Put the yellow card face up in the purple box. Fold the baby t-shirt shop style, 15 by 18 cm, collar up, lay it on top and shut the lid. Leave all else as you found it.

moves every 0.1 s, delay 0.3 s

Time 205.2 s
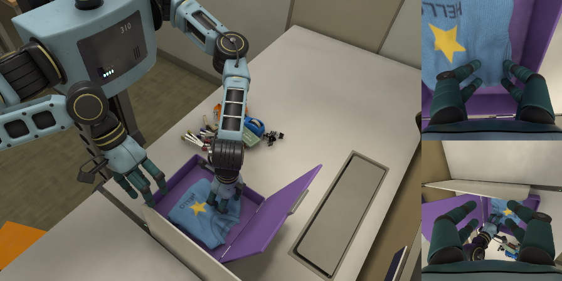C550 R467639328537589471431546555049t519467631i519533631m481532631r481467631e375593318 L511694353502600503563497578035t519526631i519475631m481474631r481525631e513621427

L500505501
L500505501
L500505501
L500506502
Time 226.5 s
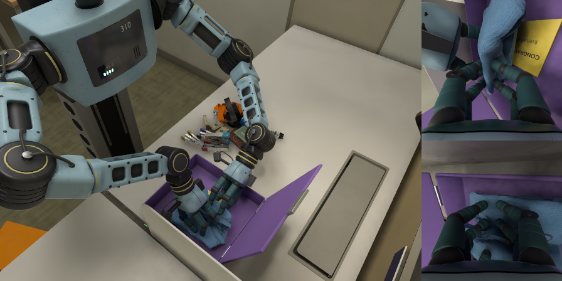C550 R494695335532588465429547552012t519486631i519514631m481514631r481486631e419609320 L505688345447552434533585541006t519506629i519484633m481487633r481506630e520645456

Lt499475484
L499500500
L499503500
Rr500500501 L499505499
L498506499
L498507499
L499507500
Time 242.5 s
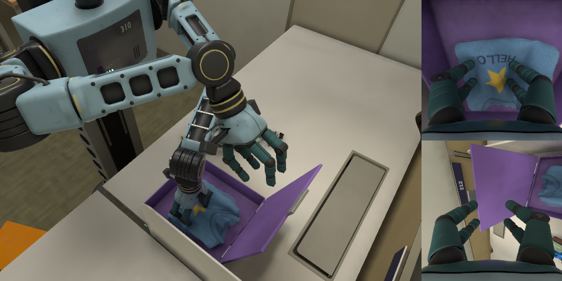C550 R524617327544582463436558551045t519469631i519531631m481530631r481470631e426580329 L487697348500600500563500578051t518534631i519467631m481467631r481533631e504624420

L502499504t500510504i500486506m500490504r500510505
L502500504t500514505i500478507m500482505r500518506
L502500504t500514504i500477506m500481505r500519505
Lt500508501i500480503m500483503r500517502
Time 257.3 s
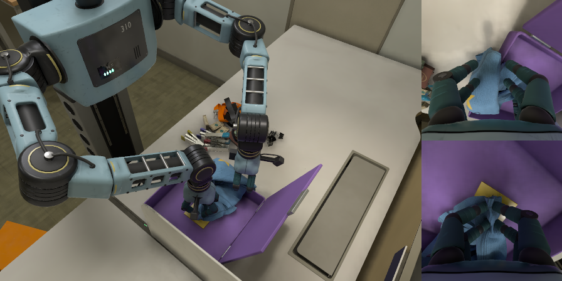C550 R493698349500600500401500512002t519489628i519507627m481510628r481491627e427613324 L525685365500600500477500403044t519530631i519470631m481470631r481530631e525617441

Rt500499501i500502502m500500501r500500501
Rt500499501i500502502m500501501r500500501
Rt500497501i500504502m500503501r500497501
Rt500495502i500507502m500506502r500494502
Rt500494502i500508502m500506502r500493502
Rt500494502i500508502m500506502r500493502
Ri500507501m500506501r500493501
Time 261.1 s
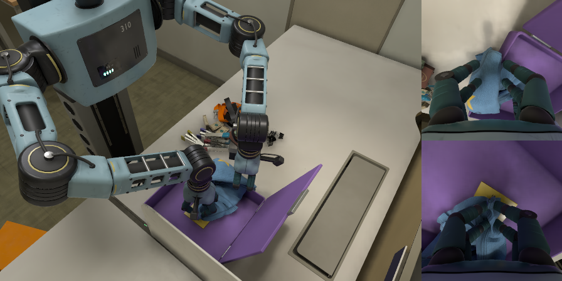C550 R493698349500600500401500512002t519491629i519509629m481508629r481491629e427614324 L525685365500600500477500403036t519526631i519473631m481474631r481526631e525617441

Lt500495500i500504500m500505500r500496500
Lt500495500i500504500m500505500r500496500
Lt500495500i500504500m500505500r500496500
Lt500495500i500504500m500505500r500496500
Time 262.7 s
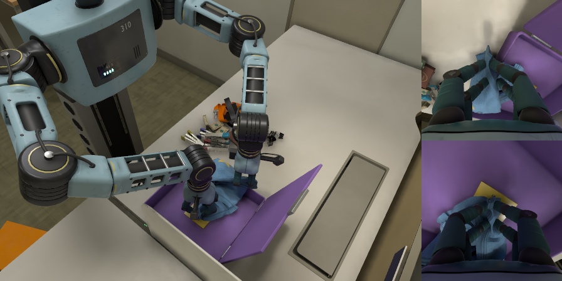C550 R493698349500600500401500512002t519491629i519509629m481508629r481491629e427614324 L525685366500600500477500403002t519502631i519484631m481489632r481514631e525617441

Lm500542465
Lr500463471
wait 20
R499489500 L499492501500498500500
R498478500500501500500 L500484503500497500500
R497469500 L500477504500496500500
R497465501500502500500 L500474506499495500500
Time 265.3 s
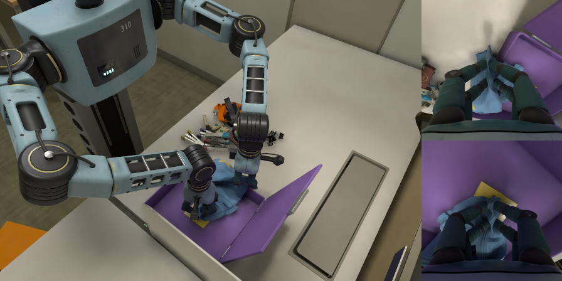C550 R493698349500600500401500512002t519491629i519509629m481508629r481491629e427614324 L525685366500600500477500403000t519503630i519487631m481491631r481509629e525617441

R495464500500504500500 L499472509499492500500
R494464500500506500500 L499472512500488500500
R492464499500508500500 L498472514500485500500
R491464500500508501500 L498471514500483500500
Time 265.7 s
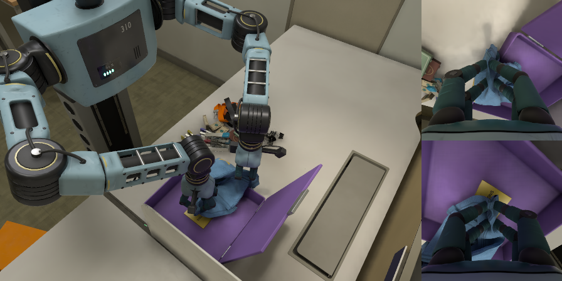C550 R492688349500600500401500514002t519491629i519509629m481508629r481491629e425609322 L525677367500600500482500402000t519503630i519487631m481491631r481509629e527614443

R491463500501508501500 L497470515500483500500
R492463500501508500500 L497470515501483501500
R492463499500508500500 L497471515501483501500
R491464499500508501500 L497471514500483501500
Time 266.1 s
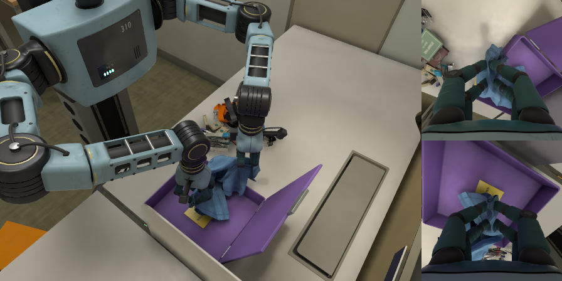C550 R490675348500600500403500523002t518491629i519509629m481508629r481491629e421604320 L525668371501600499500499400000t519502630i519487631m481491631r481509629e529610447

R491464499500509501500 L498471515500483500500
R491464500500509501500e491483499 L498470515500483500500
R491463500500508500500e492482500 L498470515501483500500
R492465500500508500500 L497472514501484500500
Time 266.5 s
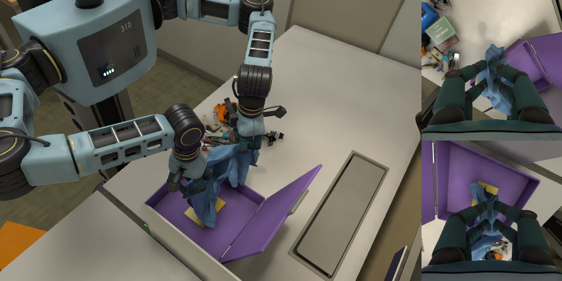C550 R487663348500600500405500532002t518491629i519509629m481508629r481491629e417599319 L524658376500600499520499402000t518502630i519487631m481491631r481509629e531606452

R494475500 L498480510500488500500
hold
hold
hold
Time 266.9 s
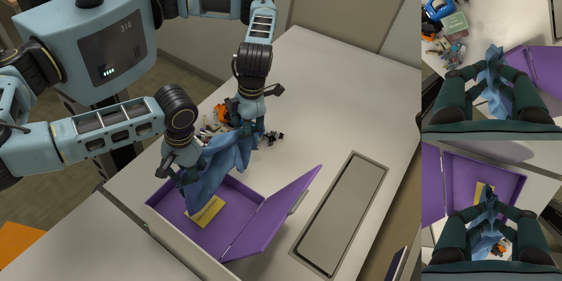C550 R484651348500600500409500541002t518491629i519509629m481508629r481491629e413593319 L523648381501600500538499408000t518502630i519487631m481491631r481508629e533602456

hold
hold
hold
hold
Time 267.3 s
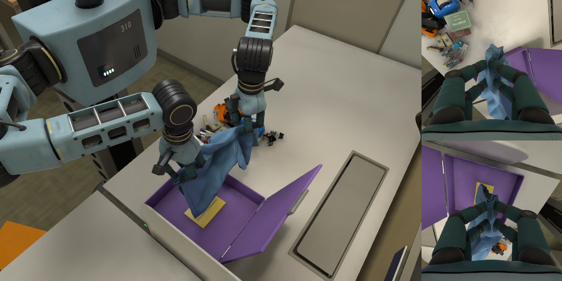C550 R484649348500600500409500542002t518491629i519509629m481508629r481491629e413592319 L523647381501600499542499409000t518502630i519487631m481491631r481508629e533601457

hold
hold
hold
hold
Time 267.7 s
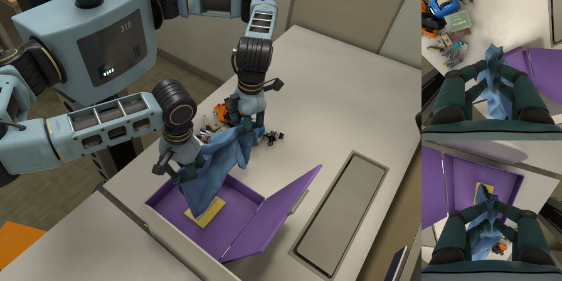C550 R484649348500600500409500542002t518491629i519509629m481508629r481491629e413592319 L523647381501600500542499409000t518502630i519487631m481491631r481508629e533601457

hold
hold
hold
hold
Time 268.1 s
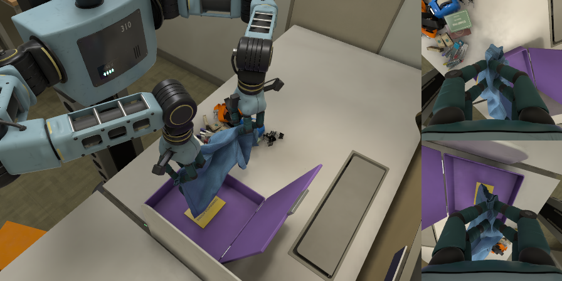C550 R484649348500600500409500542002t518491629i519509629m481508629r481491629e413592319 L523647381501600500542499409000t518502630i519487631m481491631r481508629e533601457

hold
hold
hold
hold
hold
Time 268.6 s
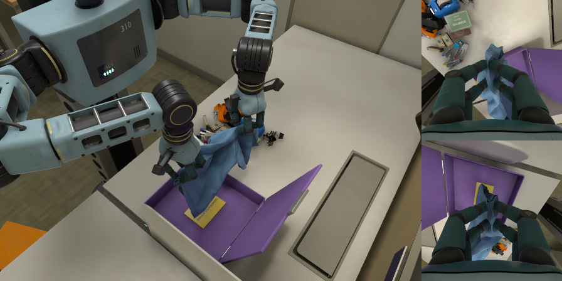C550 R484649348500600500409500542002t518491629i519509629m481508629r481491629e413592319 L523647381501600500542499409000t518502630i519487631m481491631r481508629e533601457

hold
R498489499498503497500 L498490504498495498500
R498478497496505495500 L497480508495491496500
R497470496495506492500 L497472510493488495500
R496468496495506492500 L496470511492488495500
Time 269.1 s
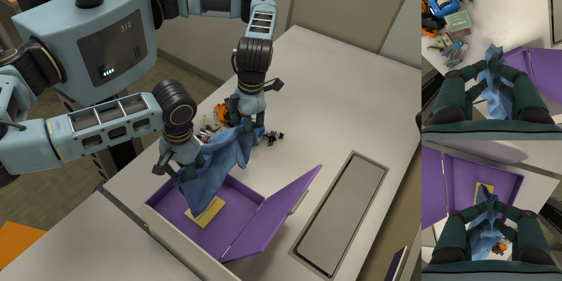C550 R484649348500600500409500542002t518491629i519509629m481508629r481491629e413592319 L523647381501600500542499409000t518502630i519487631m481491631r481508629e533601457

R496468495495507492500 L497471511492487494500
R497468495495507492500 L497471511493487494500
R497468494495507492500 L497471510493487494500
R497468495495507492500 L497471510493487494500
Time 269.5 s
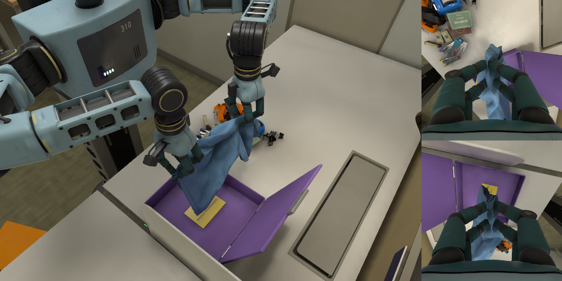C550 R483641346508600495412509547002t518491629i519509629m481508629r481491629e409589318 L523639384506600493552491415000t518502630i519487631m481491631r481508629e534598462

R497469495495507492500 L496471510492487494500
R497469495495507492500 L496470511492487494500
R497469495494506492500 L496471511492487495500
R497470496495506492500r500537472 L497472510493488495500i500542469
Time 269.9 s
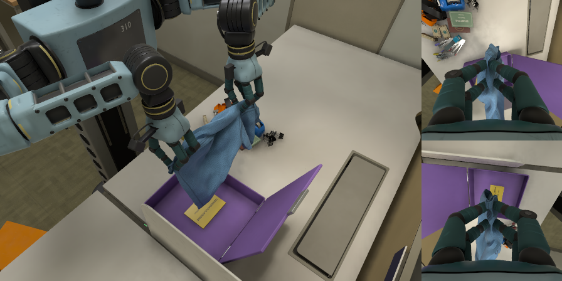C550 R482630344516598488418520553001t518491629i519508629m481508629r481490629e404585318 L522629387515598486563479425000t518502630i519487631m481491631r481508629e534594466

R497478497496504494500 L498481507495491496500
hold
R499496499499501499500
hold
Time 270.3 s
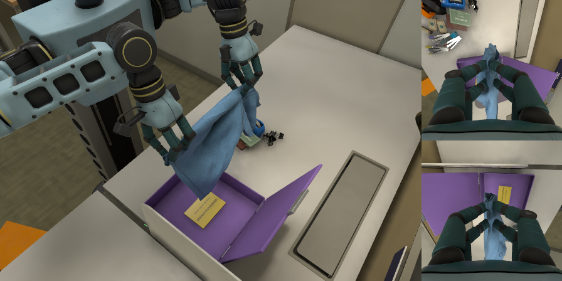C550 R482619342524595481424531558001t518491629i519508628m481508629r481490629e401581319 L521619390524595479572468438000t518502630i519487631m481491631r481508629e533590470

hold
hold
hold
hold
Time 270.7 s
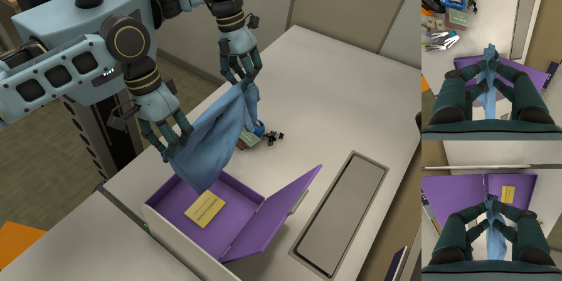C550 R482616341527594479427534559001t518491629i519508628m481508629r481490629e400581319 L521617391527594478573465441000t518502630i519487631m481491631r481508629e533588470

R499500501 L499499501
hold
hold
hold
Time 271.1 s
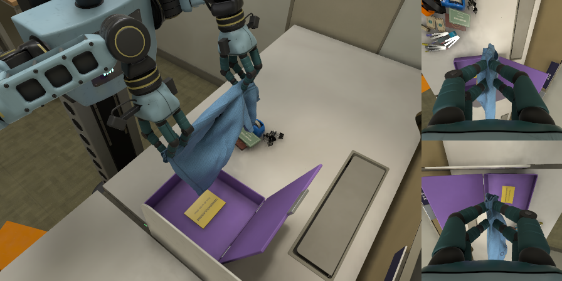C550 R482616341527594479427534559001t518491629i519508628m481508629r481490629e400581319 L521617391527594478573465441000t518502630i519487631m481491631r481508629e533588470

hold
hold
hold
hold
hold
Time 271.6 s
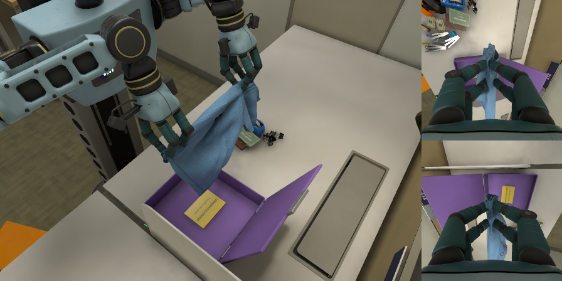C550 R482617341527594479426534559001t518491629i519508628m481508629r481490629e400581319 L521617391527594479573466441000t518502630i519487631m481491631r481508629e533588470

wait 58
B500503501
B500509502
B500517504
B501525506
B501533508
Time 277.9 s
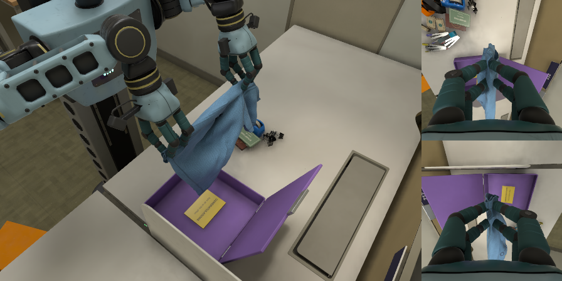C550 R482617341527594479426534559001t518491629i519508628m481508629r481490629e401581320 L521617391527594479573466441000t518502630i519487631m481491631r481508629e533588471

B501540509
B500547511
B500553513
B500557514
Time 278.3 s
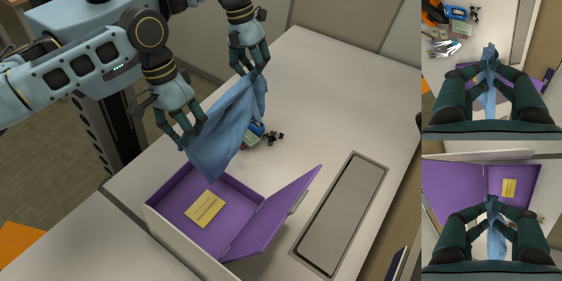C550 R490617350527594479425534557001t518491629i519508628m481508629r481490629e410580327 L529617400527594479574465443000t518502630i519487631m481491631r481508629e539588481

B501561514
B501565515
B501568516
B500569517
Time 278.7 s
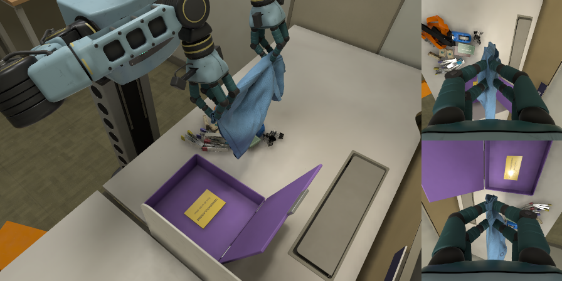C550 R507617370528594480423534555001t518491629i519508628m481508629r481490629e427581344 L544617422528594480576465445000t518502630i519487631m481491631r481508629e552588502

B500569517
B501568516
B501566516
B500564515
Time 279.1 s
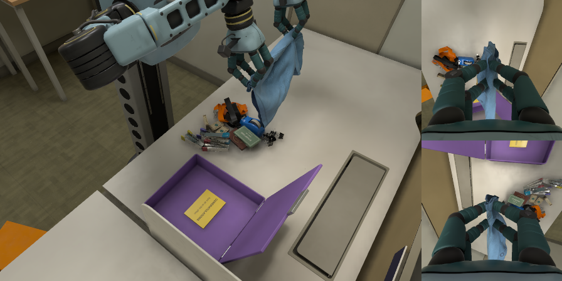C550 R529617398528594482421534551001t518491629i519508628m481508629r481490629e450581367 L563617451529594481579466449000t518502630i519487631m481491631r481508629e567588531

B500561514
B501556513
B501551513
B501545511
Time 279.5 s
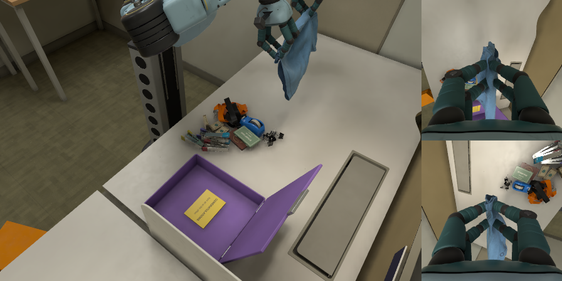C550 R549617426529594483418534547001t518491629i519508628m481508629r481490629e472581392 L581617481530594483581466453000t518502630i519487631m481491631r481508629e580588561

B500539509
B500531507
B500524506
B501516504
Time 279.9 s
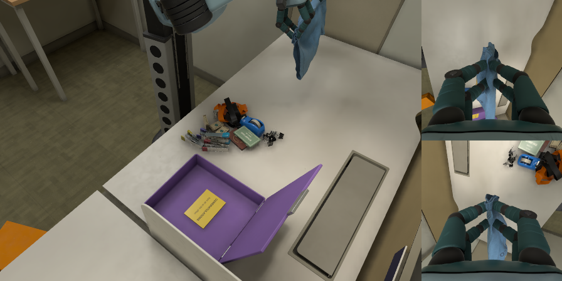C550 R564616449530594484417534544001t518491629i519508628m481508629r481490629e488581412 L594617505530594484583466456000t518502630i519487631m481491631r481508629e590588585

hold
hold
hold
hold
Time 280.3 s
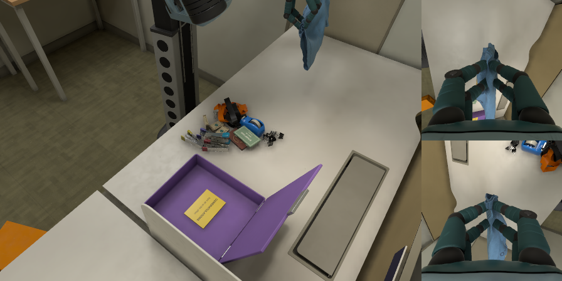C550 R571616460530594484416534542001t518491629i519508628m481508629r481490629e495581421 L599617517531594484584465458000t518502630i519487631m481491631r481508629e594588596

hold
hold
hold
hold
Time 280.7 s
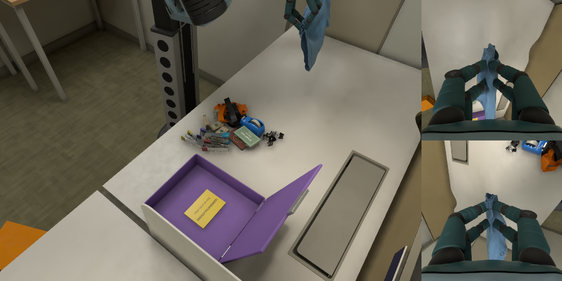C550 R570617459530594485416534543001t518491629i519508628m481508629r481490629e496581421 L599617516531594485584465458000t518502630i519487631m481491631r481508629e594588596

hold
R511511501 L511510501
R524522501 L524522501
R534531501 L534531502
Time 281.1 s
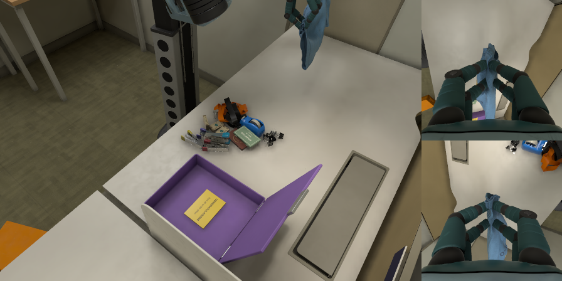C550 R571617460530594485416534542001t518491629i519508628m481508629r481490629e496581421 L599617516531594484584466458000t518502630i519487631m481491631r481508629e594588597

R537533501 L538534502
R537533501 L537533502
R536533502 L536533502
R535533501 L536533502
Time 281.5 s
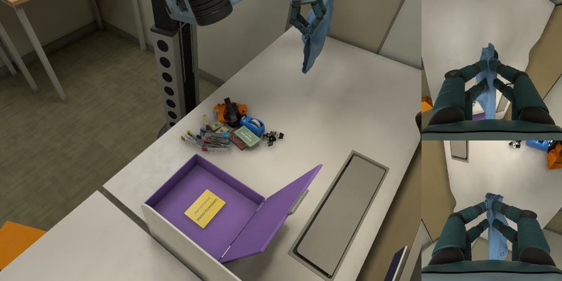C550 R577622460530594485416534543001t518491629i519508628m481508629r481490629e500582423 L605622516531594485584466458000t518502630i519487631m481491631r481508629e595592598

R536533501 L536534501
R536534501 L536534501
R537534501 L536533501
R536534501 L537533501
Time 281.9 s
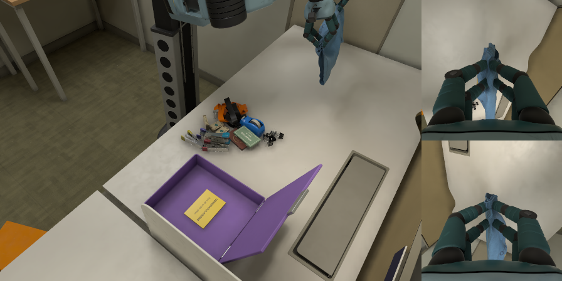C550 R590634460530594485416533543001t518491629i519508628m481508629r481490629e510587426 L618634516530594485584466457000t518502630i519487631m481491631r481508629e596597600

R533533501 L534532501
R521530502 L522530502
R508527502 L508528503
R497526503 L497525504
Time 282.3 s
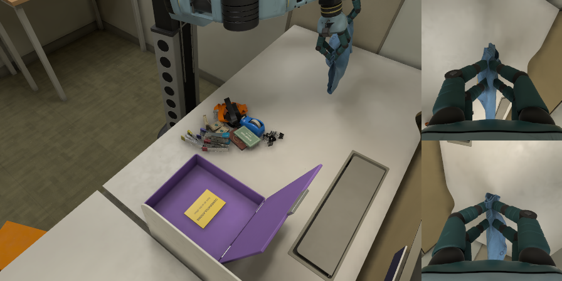C550 R603646460529594485416533542001t518491629i519508628m481508629r481490629e519592431 L631646516530594485584466457000t518502630i519487631m481491631r481508629e596602599

R492525504e499507498 L491524505
R485526507500500499500 L485525507
R480526509 L480527510
R475527512500500499500 L475527512
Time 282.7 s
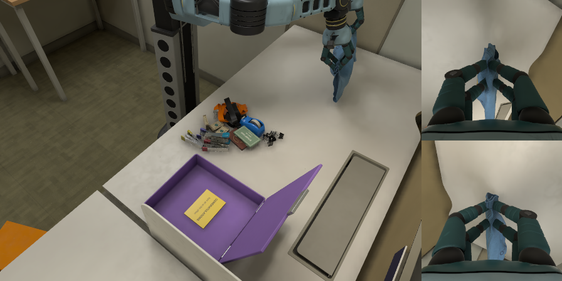C550 R608656461530594484416534542001t518491629i519508628m481508629r481490629e523597434 L637656517531594485584466458000t518502630i519487631m481491631r481508629e596607599

R473527513 L473527513e496506515
R472527513500500499500 L472527513499500499500e495507516
R472527513 L473527513
R473527513500500499500 L473527513
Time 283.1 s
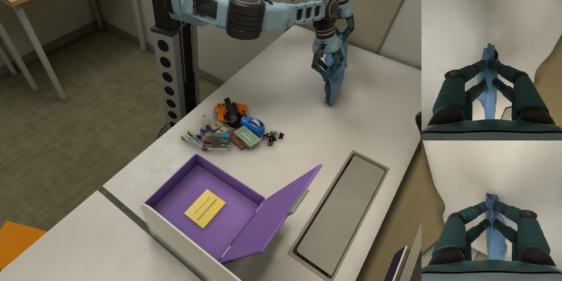C550 R603665464531594484416535542001t518491629i519508628m481508629r481490629e522599432 L631665520531594484584465458000t518502630i519487631m481491631r481508629e595610603

R473528513499500499500 L473527514
R473528513 L473527513500499499500
R473527513 L473528513
R473527513500500499500 L473527513
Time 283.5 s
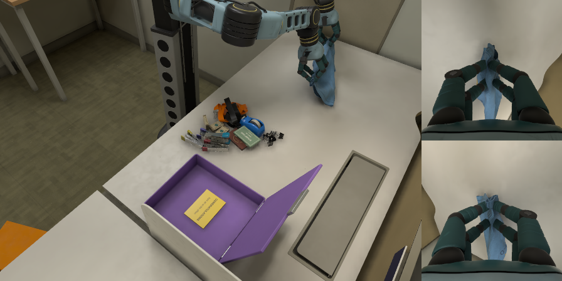C550 R593674468532593484417536542001t518491629i519508628m481508629r481490629e519602430 L622675525532593484583464458000t518502630i519487631m481491631r481508629e593613609

R473527513 L473526513
R475524512501500500500 L475524512500500501500
R477521511501500502500e501507501 L477521511500500502500
R479518510501500503500e501506501 L479519510501500502500
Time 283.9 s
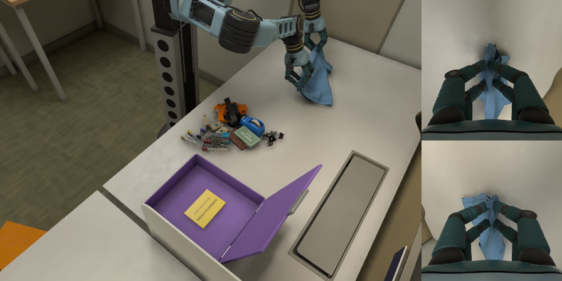C550 R585684473533593483417537542001t518491629i519508628m481508629r481490629e518606429 L613684529533593484583463458000t518502630i519487631m481491631r481508629e591617613

R479517510501500503500 L480517510501500503500
R480513509502500504500 L480513510502500504500
R480509509503500505500 L480509510503500506500
R480506509503500506500 L480505510503500506500
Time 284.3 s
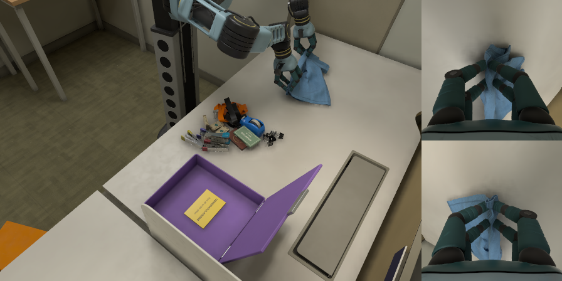C550 R577692477532593484417536542001t518491629i519508628m481508629r481490629e518610429 L605692533532593484583464458000t518502630i519487631m481491631r481508629e590620615

R481505509503500506500 L481504509503500506500
R486503506502500505500 L487503506502500504500
L493501503
L497500501
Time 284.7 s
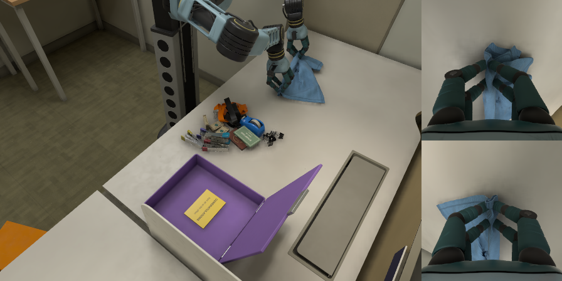C550 R570696480527595486415530543001t518491629i519508628m481508629r481490629e518612429 L598696536527595487585470457000t518502630i519486631m481491631r481508629e589621617

hold
hold
hold
hold
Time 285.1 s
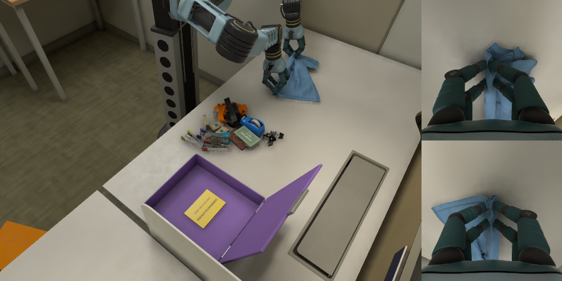C550 R567697482523597488414526544001t518491629i519508628m481508629r481490629e517613429 L595697538523597488586474456000t518502630i519486631m481491631r481508629e588621617

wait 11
Rt501524485i500466475m500466474r500535474 Lt501475481i500541470m500540467r500465473
Rt501512493i500479487m500479487r500522486 Lt500488491i500528484m500526482r500478486
Rt501493500i500504500m500504499r500498499 Lt500512499i500502497m500499496r500503499
Rt500482502i500519503m500519503r500483502 Lt500524501i500486500m500482499r500519502
Rt500481502i500522503m500522502r500480502 Lt500526502i500482501m500480500r500522502
Rm500519502r500482502 Li500483502m500481501r500520502
Rt500495500i500508500m500508500r500492500 Lt500506501i500492501m500492501r500508501
Rt500500501i500502500m500502500r500498500 Lt501500500i500498500m500498500r500501500
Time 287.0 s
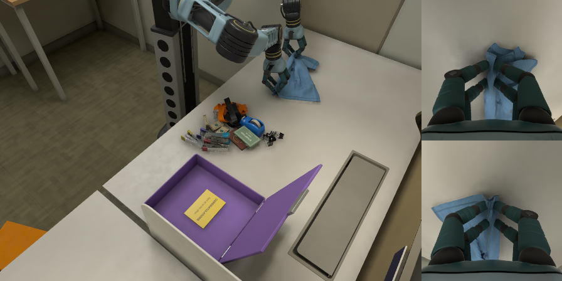C550 R567697482523597488414526544012t519484629i519512629m481513629r481487629e517613429 L595697538523597488586474456010t518513629i519487629m481487630r481513629e588621617

Rt500501500m500499500r500501500 Lt500497500i500504500m500504500r500496500
Lt500491498i500514497m500514497r500486497
R499497501 L499497500t500486496i500521494m500521494r500479494
R499490501501500501500 L499490500501500502500t500490498i500516496m500516496r500484496
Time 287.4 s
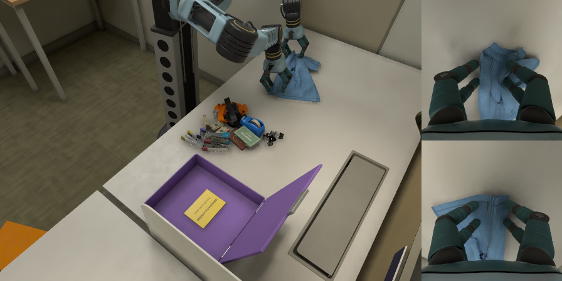C550 R567697482523597488414526544042t518471631i519529631m481529631r481471631e517613429 L595697538523597488586474457042t518529631i519471631m481471631r481529631e588621617

R500483500502500502500 L499483500502500503500i500507499m500507499r500493499e503490499
R500479500502500503500 L499478500502500504500t500499501i500500502m500500502r500501502
R499479500502500504500 L499479500502500503500t500500501i500497502m500497502r500503502
R499486500 L499486500t500505502i500489503m500490503r500510503
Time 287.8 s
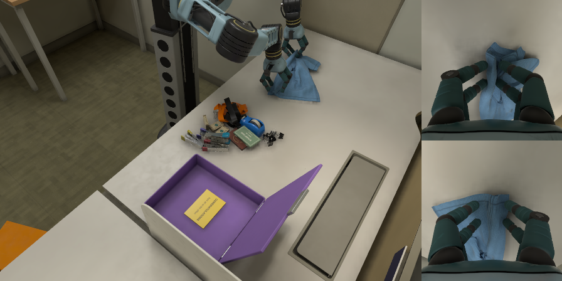C550 R567696482522597488414525544040t518472631i519528631m481528631r481472631e517612428 L595696538523597488586475456013t519517628i519488627m481488627r481512627e588621618

Lt500512502i500483503m500484503r500516503
L499497500500500501500
hold
L500499500
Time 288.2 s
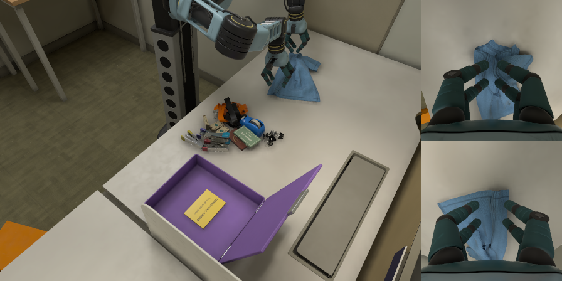C550 R567689482519598491413521544040t518472631i519528631m481528631r481472631e516609427 L595689538519598491587479456015t519517630i519486629m481486629r481514629e589617618

R499499500 Le500505500
R504490499 L502490495
R510477498 L505477489
R515465498500500501500 L508466484501500501500
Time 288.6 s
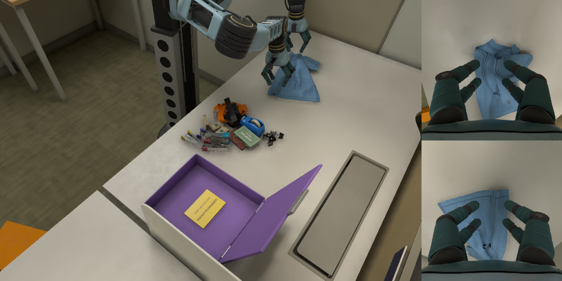C550 R567689482518598491413520544040t518472631i519528631m481528631r481472631e516609427 L595689538518598491587480456039t519528631i519473631m481473631r481528631e589617618

R517461498 L509461481
R518460498501500502500 L510460480501500501500
R519460498 L509459480
R518460498501500501500 L509460481501500501500
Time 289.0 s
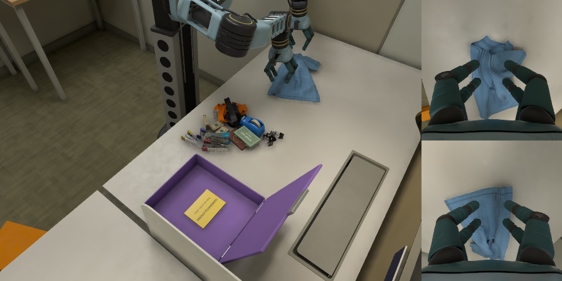C550 R570683481518598491413520544040t518472631i519528631m481528631r481472631e516607427 L597683535518598491587480456040t519528631i519472631m481472631r481528631e590617616

R518460498 L509460481e508484481
R513469499500500501500 L507469485500500501500e506485483
R507482499 L503482491
hold
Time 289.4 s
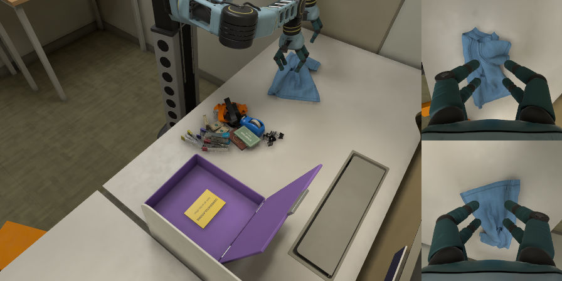C550 R576669480516598492412518545040t518472631i519528631m481528631r481472631e518601428 L600669529517598492588482456040t519528631i519472631m481472631r481528631e593612609

hold
L499499500500500500500
hold
R499502505501500500500t500505500i500495500m500496500r500505500 L502503500500500501500t500495500i500505500m500506500r500494500
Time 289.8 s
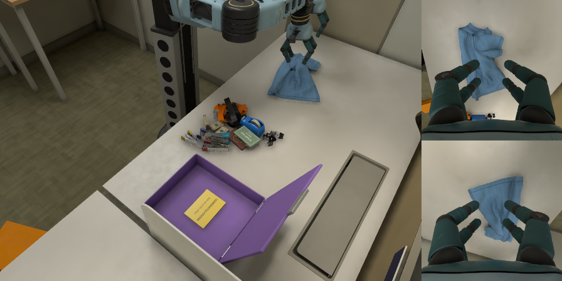C550 R580661480515599492412517545040t518472631i519528631m481528631r481472631e519599430 L602661525516598492588483456040t519528631i519472631m481472631r481528631e595609605

R499510518502500502500e512503510 L508513498501500503500
R499517533503500504500i500495500m500496500r500505500e521505519 L514523497502500505500t500495500i500505500m500506500r500494500
R499523542503500506500t500504500i500495500m500496500r500505500e527510526 L518530496503500506500t500495500i500505500m500506500r500494500
R498525545503500506500t500504500i500495500m500496500r500505500 L520532496503500506500t500495500i500505500r500495500
